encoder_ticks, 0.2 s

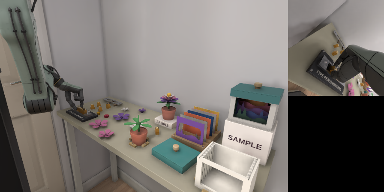R joints -104 11 95 -45 -107 49, 114 451 46, 23 -32 -92, 83 55 2, 7, tips 19 38 148, 21 73 150, 8 54 75, -13 50 67. Torso joints 681. Base. Camera 347 -583 419, 16 94 -30, 98 -17 -1
864,2177,3129,1531,832,2610,7,19,38,148,21,73,150,8,54,75,-13,50,67,681,0,0,2048

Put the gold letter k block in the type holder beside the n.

864,2177,3134,1531,829,2606,8,19,36,148,21,74,150,8,54,75,-13,51,67,681,0,0,2048
